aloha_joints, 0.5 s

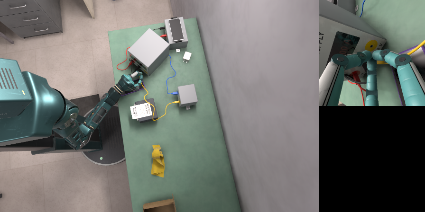R joints -46 -24 112 46 16 133, 383 243 64, 71 48 -51, -42 -29 -86, 2, tips 0 -9 151, 9 5 151, -7 4 152. Torso joints 657. Base. Camera 419 -197 1253, 4 19 -98, 98 -19 0
[-0.798, -0.414, 1.954, 0.797, 0.277, 2.323, 0.01, 0.000, -0.009, 0.151, 0.009, 0.005, 0.151, -0.007, 0.004, 0.152, 0.657, 0.000, 0.000, 0.000]

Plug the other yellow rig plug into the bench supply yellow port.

[-1.004, -0.477, 2.093, 1.389, 0.623, 1.669, 0.22, 0.000, -0.024, 0.152, 0.021, 0.012, 0.152, -0.022, 0.012, 0.152, 0.657, 0.000, 0.000, 0.000]
